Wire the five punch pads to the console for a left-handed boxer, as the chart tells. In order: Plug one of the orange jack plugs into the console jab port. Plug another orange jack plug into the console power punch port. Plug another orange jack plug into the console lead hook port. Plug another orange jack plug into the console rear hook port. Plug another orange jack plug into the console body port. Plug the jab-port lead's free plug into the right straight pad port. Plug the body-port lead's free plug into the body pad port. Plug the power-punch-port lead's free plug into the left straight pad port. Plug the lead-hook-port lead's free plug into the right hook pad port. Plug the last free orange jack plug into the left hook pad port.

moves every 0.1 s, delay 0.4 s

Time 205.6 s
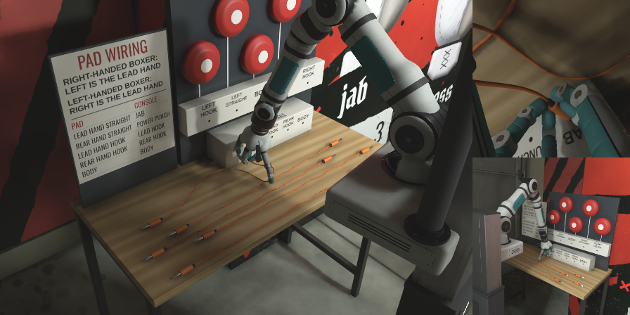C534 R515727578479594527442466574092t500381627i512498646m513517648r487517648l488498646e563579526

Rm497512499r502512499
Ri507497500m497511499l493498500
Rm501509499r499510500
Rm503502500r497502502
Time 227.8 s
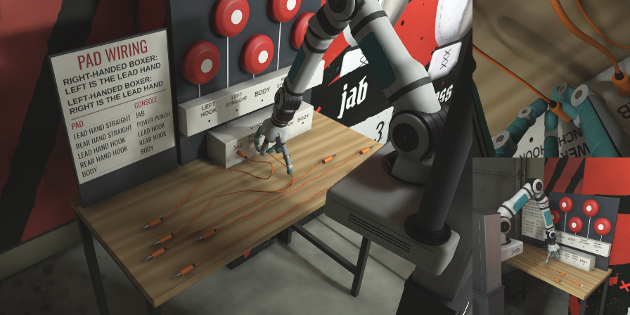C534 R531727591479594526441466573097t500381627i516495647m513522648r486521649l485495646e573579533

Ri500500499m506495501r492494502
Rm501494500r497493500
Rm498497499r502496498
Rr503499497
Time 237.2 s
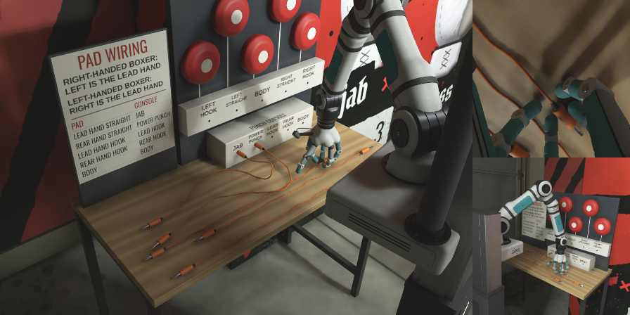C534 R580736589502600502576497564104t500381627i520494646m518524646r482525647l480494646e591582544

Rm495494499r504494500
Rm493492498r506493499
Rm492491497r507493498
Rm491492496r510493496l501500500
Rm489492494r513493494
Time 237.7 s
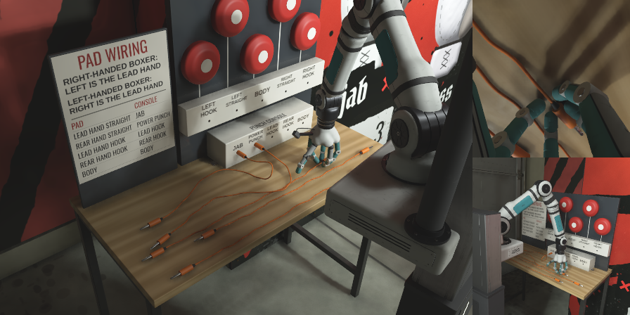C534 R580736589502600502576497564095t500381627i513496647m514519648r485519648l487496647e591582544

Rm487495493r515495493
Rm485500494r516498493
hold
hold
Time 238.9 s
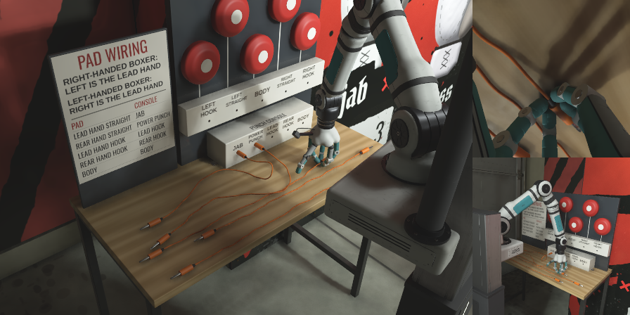C534 R580736589502600502576497564087t500381627i512496646m513512646r488513646l488496647e591581544

R500485499
hold
hold
hold
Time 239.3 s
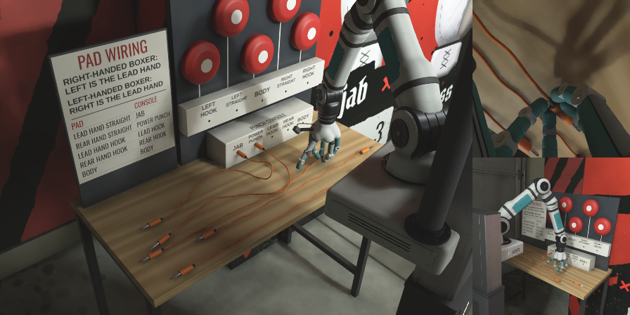C534 R580728589502600503576497564087t500381627i512496646m513512646r488513646l488496647e592576539

R498498500502494499500
R495496500504488499500
R491494501506482499500
R489492502507477499500
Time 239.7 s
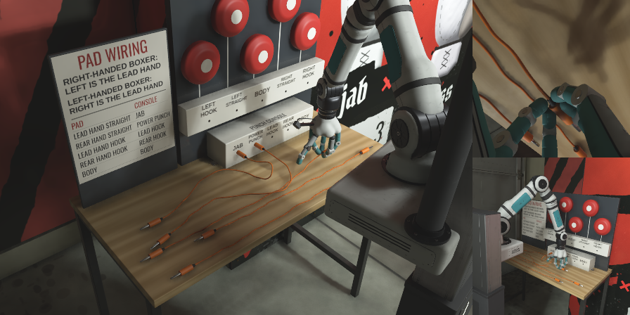C534 R580727589502600502576497564087t500381627i512496646m513512646r488513646l488496647e593575538

R487492502508474499500
R486493502508472499500
R486493502508471498500
R486494502508471498500
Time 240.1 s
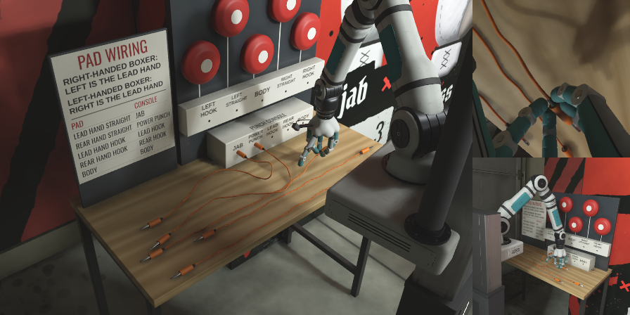C534 R577725589502599510561491579087t500381627i512496646m513513646r488513646l488496647e591573535

R486496502507471498500
R486497502505471498500
R487498503504473498500
R488500503503476498500
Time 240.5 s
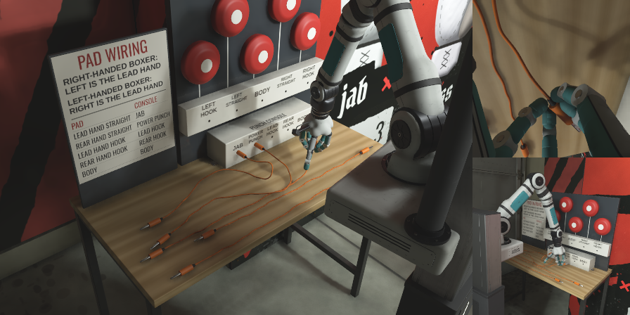C534 R570722591497597523517478596087t500381627i512496646m513513646r488513646l488496647e589571532

R488502503502477497500
R486502503501477497500
R484503504498477496500
R480505506493480494500
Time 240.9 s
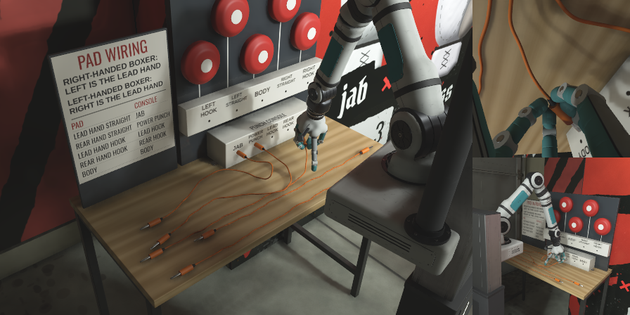C534 R564721592491596526481472594087t500381627i512496646m513513646r488513646l488496647e588571532

R477507508488485492500
R481506507488491493500
R487503505490495494500
R494501502
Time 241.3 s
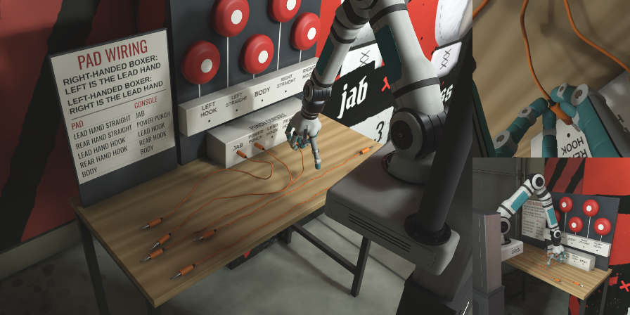C534 R557723594488597521449476582087t500381627i512496646m513513646r488513646l488496647e584575535

hold
R501499499
hold
R501499501
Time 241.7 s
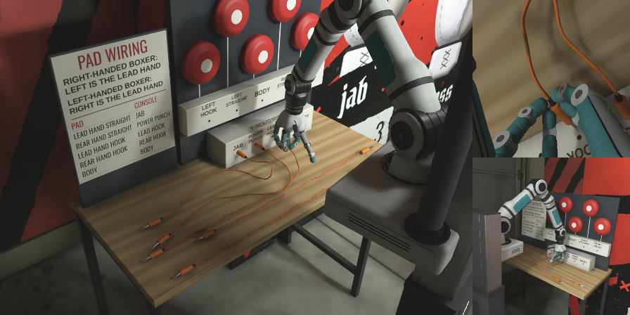C534 R549725596497600504437495578087t500381627i512496646m513513646r488513646l488496647e579581539

R503499505
R504499509
R502499510
R500498510
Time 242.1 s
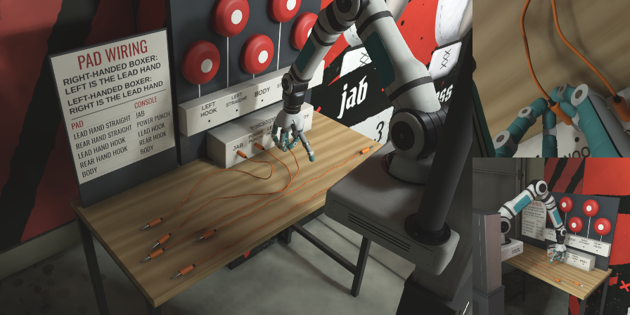C534 R549726596497600504437495578087t500381627i512496646m513513646r488513646l488496647e579581539

R498498508
R497499506
R497501503504500504500
R498501502509500508500
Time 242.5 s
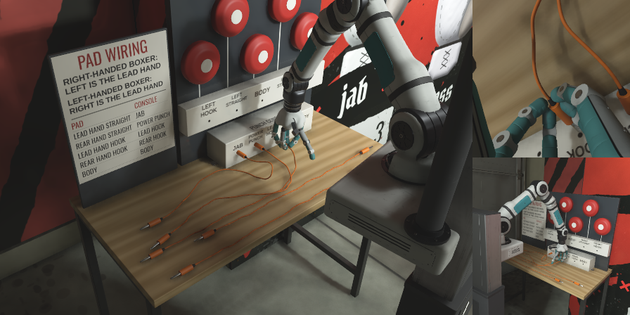C534 R550725600497600504437495578087t500381627i512496646m513513646r488513646l488496647e580583541

R498500502511500509500
R497500504511500508500
R497501505510500507500
R496500505508500507500m495505501r503506501
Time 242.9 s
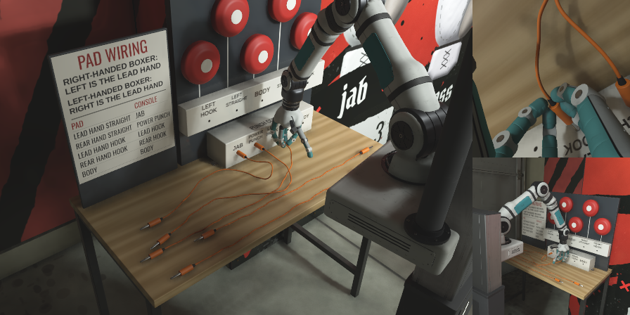C534 R548726603491599510438486577087t500381627i512496646m513513646r488512646l488496647e580582541

R498499504506500505500i499501500m493509502r504510502
R502500500m493511502r505514503
R503500498m492510501r506512502
R501500499m490508500r508509501
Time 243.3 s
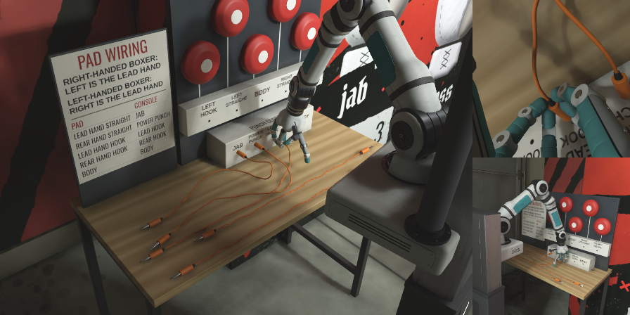C534 R547727605481596523440471574085t500381627i512496647m513511646r488511645l489496647e582581540

Rm489503498r510503499
hold
hold
Ri507497500m504505500r498503500l493498500
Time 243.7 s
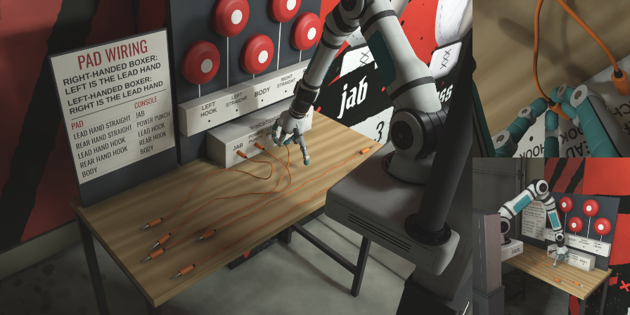C534 R547727604479594526441466573094t500381627i511497647m512519648r488521649l488496647e582581540

Rm505506499r497504500
Ri507497500r496506500l493498500
Rm504508499r496506501
Ri503499500m502503500r499501500
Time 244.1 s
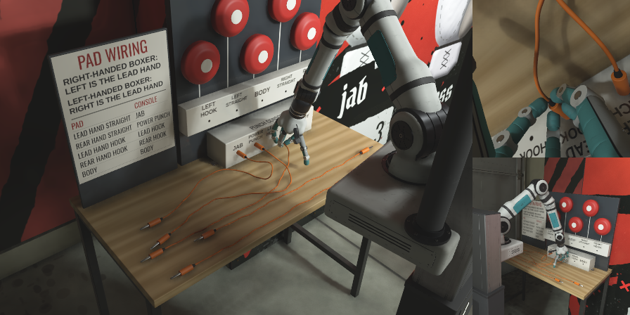C534 R547726605478594526441466573095t500381627i511497647m512519648r488522649l488496647e582580540

Rm501501500r499498499
Rm500498500r499497498
Rr499498498
hold
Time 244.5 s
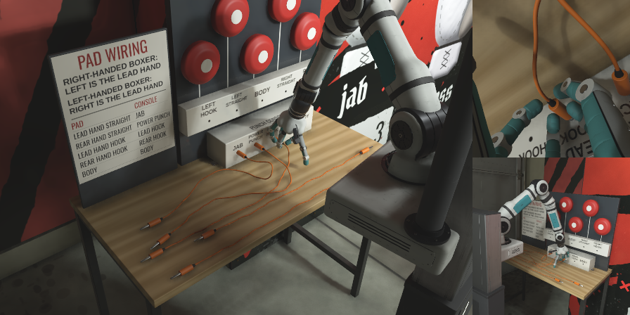C534 R547727605478594526441466573105t500381627i518494646m517526647r484528649l481494647e582581540

Rr499500499
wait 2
R500500500
R500501500
R500501500500499500500
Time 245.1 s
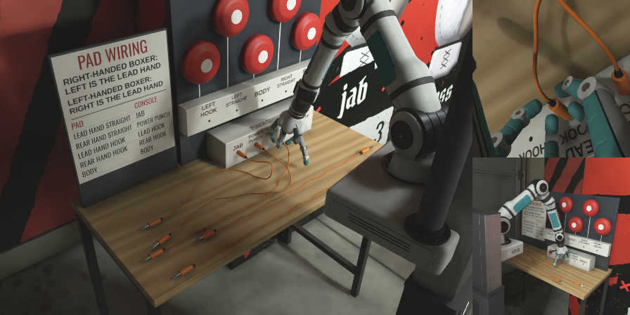C534 R547727605478594526441466573104t500381627i520493646m517525647r482525647l481494647e582581540

hold
hold
hold
Ri493503500m496494501r504494501l507502500
hold
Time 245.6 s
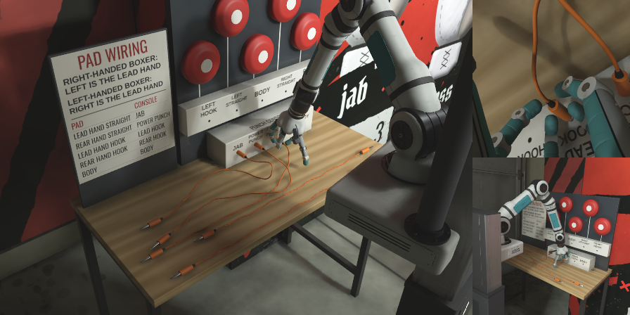C534 R547727605478594526440466573104t500381627i520493646m517525647r482525647l481494647e582581540

Ri493503500m496494501r504494501l507502500
Ri493502499m496494500r504494500l507502499
Ri492502499m496494500r505494500l508503498
Rm495494500
Ri492503498m494495500r506495500l508503497
Ri490504496m493495499r507495500l510504496
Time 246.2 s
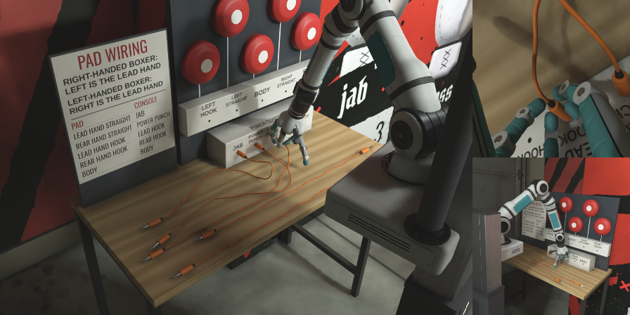C534 R547727605478594526440466573096t500381627i513496647m515520649r485520648l487496647e582581540

Ri488504494m491494497r508495498l511505495
Ri485505491r509495497l513505493
hold
hold
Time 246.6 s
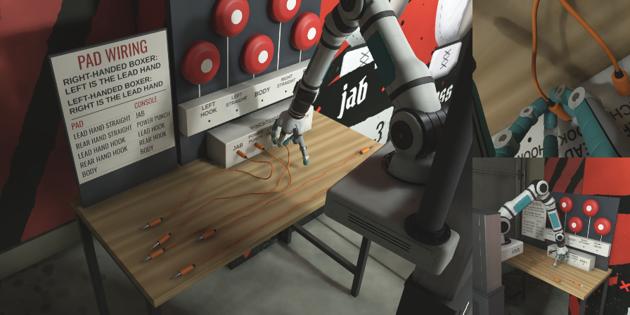C534 R547727605478594526440466573093t500381627i510497648m514517651r486517651l490497648e582581540

R498498503
R495497506
R493497509i496503497l504502497
R492497512i496505496m492497497r509498497l503505496
R490497514i496509495m492499498r509500498l503509496
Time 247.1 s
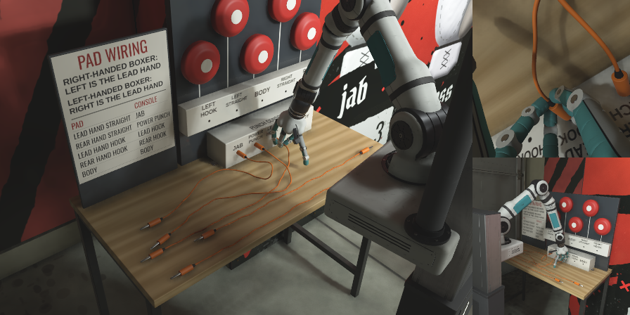C534 R547727605478594526440466573092t500381627i509497648m514517651r486517651l491497648e582581540

R489497514i493515494m492499498r509500498l506514494
R491497513i489516491l512516491
R492498511l511516491
R498499503
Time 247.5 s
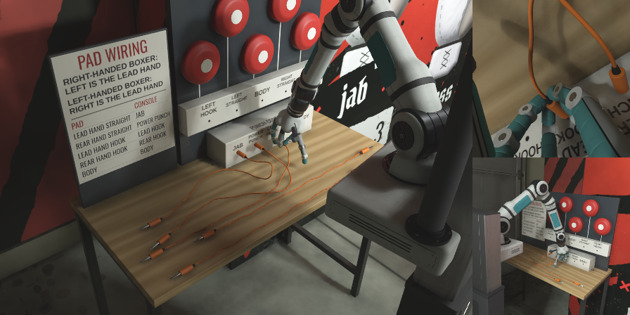C534 R545727607479595525440467573087t500381627i509491648m514512650r486512650l490491648e581582541

R501498499
R503499497
R504499495
R504498496
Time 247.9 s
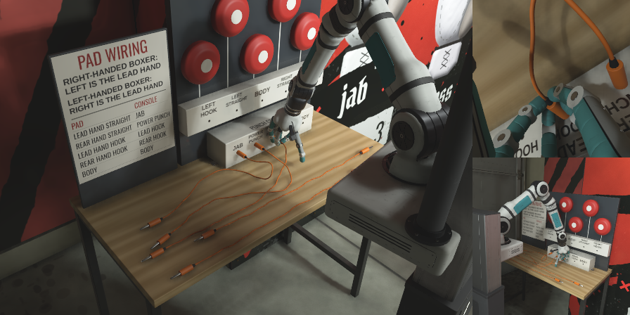C534 R544727608479595525440467573088t500381627i509494647m513513650r486513650l490494647e581583541

hold
R501497499
hold
Ri506498500m504505500r497505500l494498500
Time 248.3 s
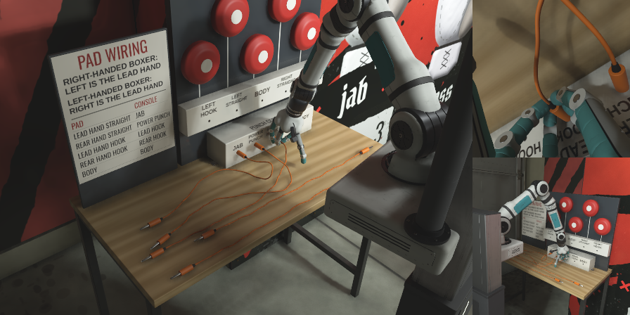C534 R545727607478594526440466573091t500381627i509502646m513516651r486517651l490502646e581582541

Ri506495501m504507500r496506500l494495501
Ri506494501r496507500l494494501
Ri506495500m503507499r496507499l494495500
Ri507496500l493496500
Ri505497500l495497500
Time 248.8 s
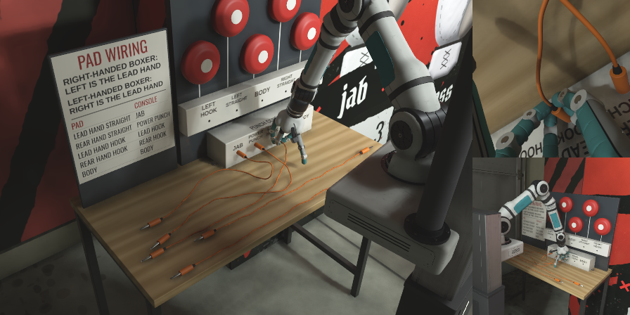C534 R545727607478594526440466573096t500381627i512501645m516518651r485519651l488501645e582582541

Ri503498501m501501498r500501498l497498501
Rm500501498
Rm500500498r500500498l500499501
Rm500500498r501499498
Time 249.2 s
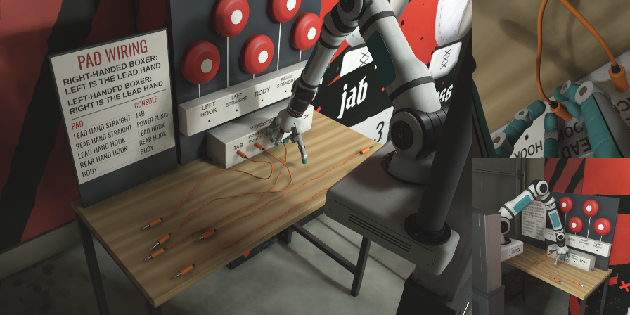C534 R545727607478594526440466573104t500381627i518496646m518524650r481525650l482496646e582581540

hold
Rl501500500
Rr500500499
R501498499
R504489497500501500500
R509480494500503500500
R523479495499511501500
R538484497498519501500
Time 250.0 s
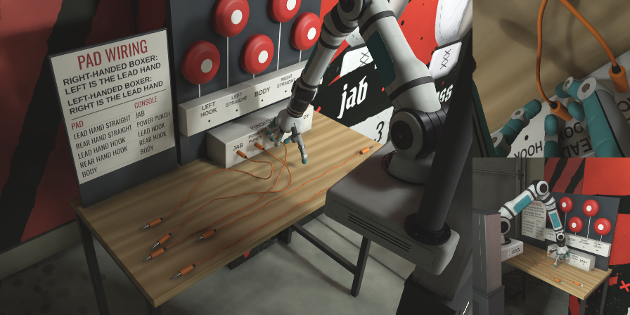C534 R545727607478594526440466573103t500381627i520494647m518525647r482524647l481494647e582581540

R546490500498525501500
R549495501498528502500
R550497501497529502500i500499500
R550498502498529502500
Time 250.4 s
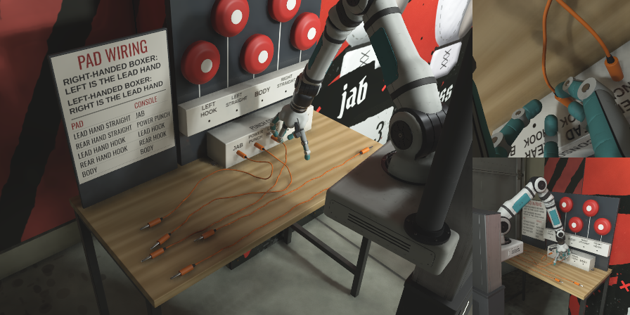C534 R553719605481594527450467580104t500381627i520494647m518525647r482524646l481494647e587574536

R550499502498529502500
R550500502498529502500
R551501502499529502500
R550502502500529503500
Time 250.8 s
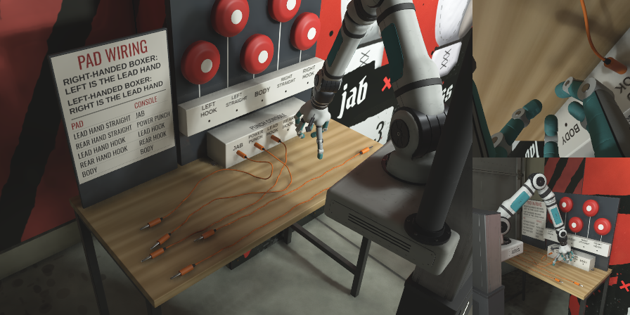C534 R574717606490595530488469594104t500381627i520494647m518525647r482524646l481494647e595571535

R550503502500529503500
R549503502500528503500
R546503502500526503500
R542503501500524503500
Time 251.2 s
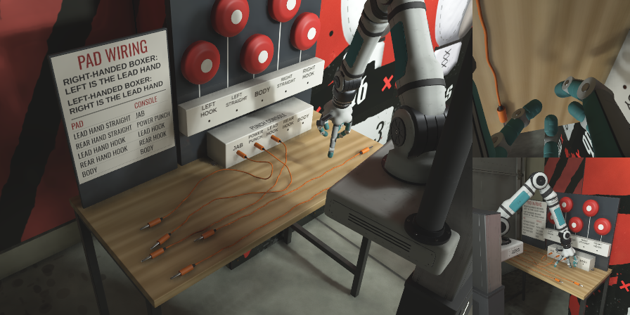C534 R596718607500595530530471591104t500381627i520494647m518525647r482524646l481494647e604571536

R532502501500518502500
R521500501500512501500
R510499500500506500500
hold
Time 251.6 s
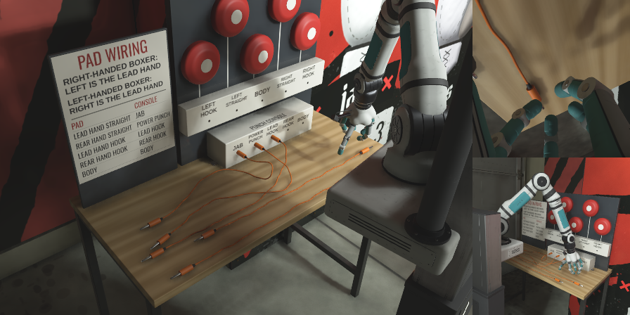C534 R617720608507596529565474571104t500381627i520494647m518525647r482524646l481494647e612573538

hold
hold
hold
hold
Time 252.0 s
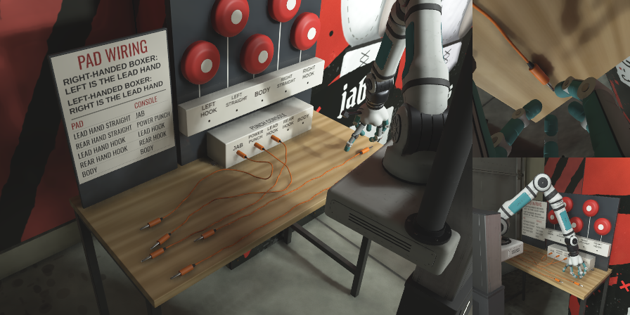C534 R624720609509596527576476560104t500381627i520494647m518525647r482524646l481494647e614574539

R499499498
hold
hold
hold
R496507497495501501500
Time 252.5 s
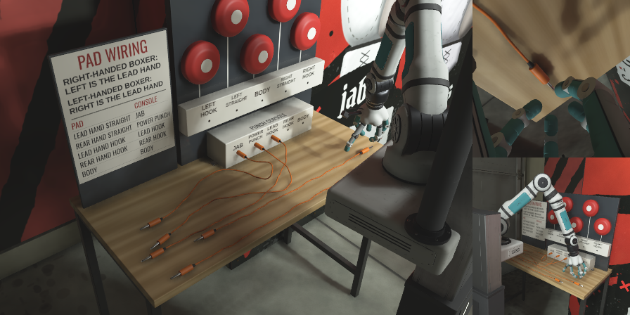C534 R624720609509596527576475560104t500381627i520494647m518525647r482524646l481494647e614573539

R491516493489502503500
R486524491485502505500
R484529490484501505500
R489526493489501504500
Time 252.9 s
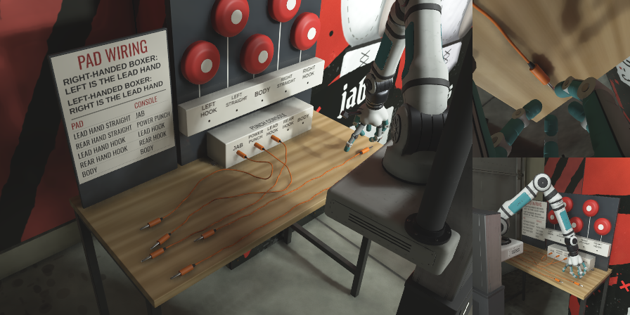C534 R624722608509597524576478560104t500381627i520494647m518525647r482524646l481494647e614574540

R496519497495501502500
R499510498
R500502499
hold
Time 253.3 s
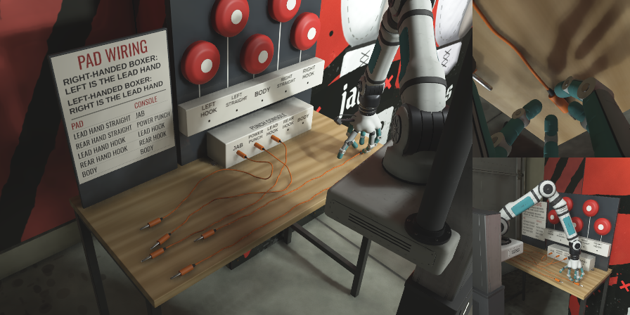C534 R618733604503600504579495562104t500381627i520494647m518525647r482524646l481494647e613584548

hold
Ri493502500m495494501r505494501l507502500
hold
Ri493502500m495494501r504494501l507502500
Rm495493499r505493499
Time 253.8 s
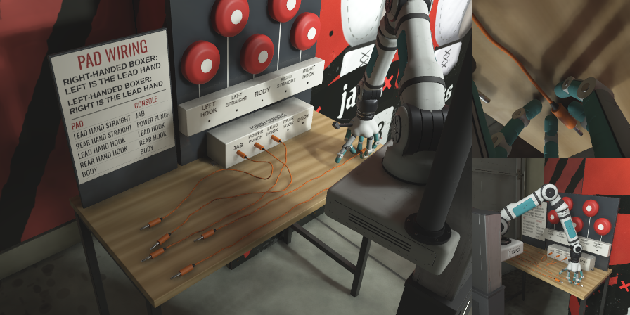C534 R617736604503600502579496561103t500381627i520494647m518525647r482524646l481494647e613586550

Rm493491498r506492498
Rm492491497r508492498
Rm490491495r510492496
Rm488492493r513494495
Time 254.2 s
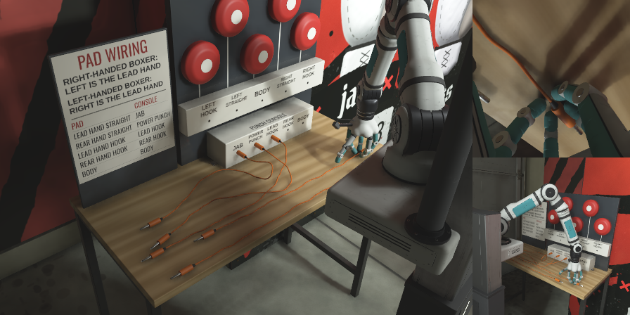C534 R617736604503600502579496561095t500381627i513496647m514519648r485519648l488496647e613586550

Rm487497494r515497494
Rm486501495r514501495
hold
hold
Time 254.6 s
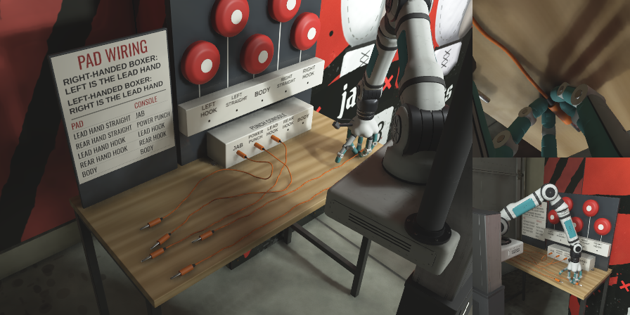C534 R617736604503600502579496561087t500381627i512496647m513511647r487512648l488496647e613586550

hold
hold
R500498499
R500496499
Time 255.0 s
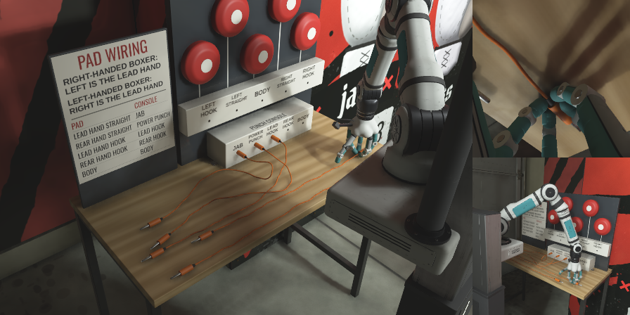C534 R617736604503600502579496561088t500381627i512496647m513513647r487514647l488496647e613586550

R500491499
R500484498
R500479498
R500478498
R500485499
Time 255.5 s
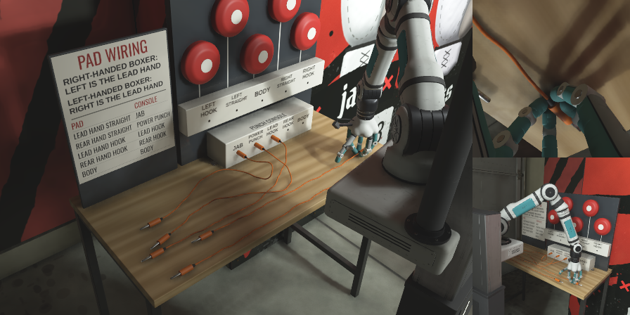C534 R617735604503600502579496561088t500381627i512496647m513513647r487514647l488496647e613585549

hold
hold
hold
R494497499502494500500
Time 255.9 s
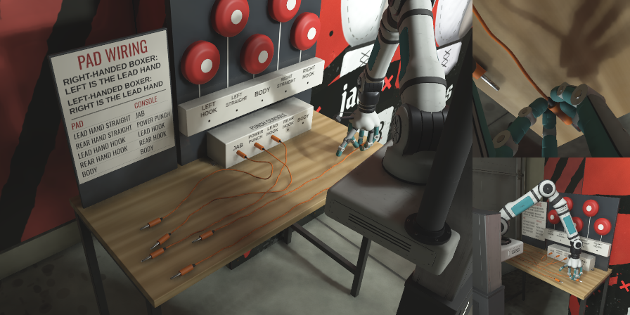C534 R617727604503600503579496561088t500381627i512496647m513513647r487514647l488496647e613580545

R488495500504487499500
R482493500506481498500
R478493500507476497500
R474492501508473497500
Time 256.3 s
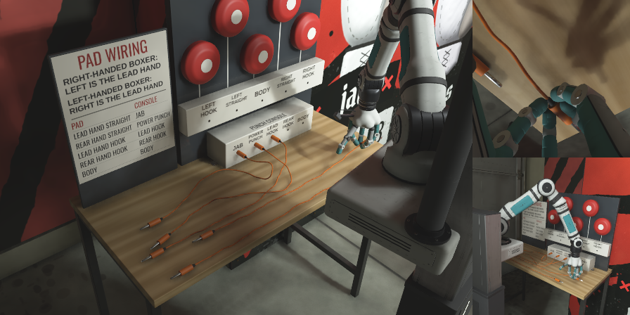C534 R616726604503600504577496564088t500381627i512496647m513513647r487514647l488496647e612579545

R473492501509471498500
R472492501508471498500
R472494501507471497500
R471495502507470497500
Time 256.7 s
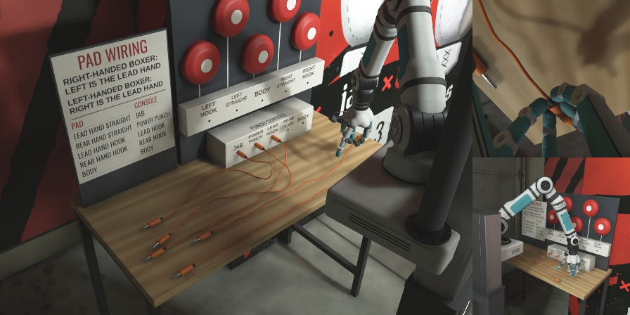C534 R607724605504599515550485585088t500381627i512496647m513513647r487514647l488496647e607576541

R471497502506470498500
R470499503504470497500
R469501503503469496500
R467503503500470496500
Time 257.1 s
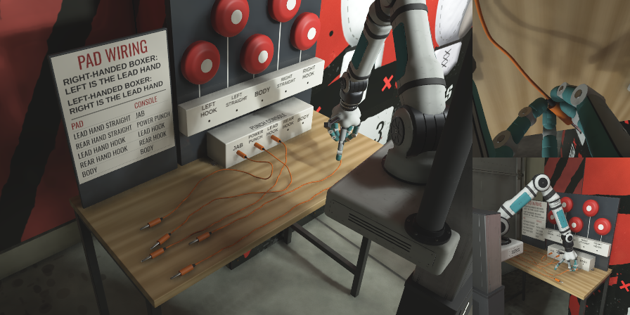C534 R594721606498596526507474596088t500381627i512496647m513513647r487514647l488496647e602573538

R466504503496473496500
R467505504490479495500
R470506504486487494500
R477504503486493494500
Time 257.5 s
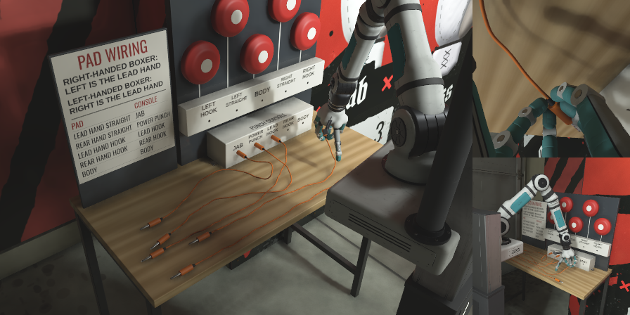C534 R582722608491596528467470590088t500381627i512496647m513513647r487514647l488496647e597575539

R484503502489496495500
R492501501494498497500
hold
hold
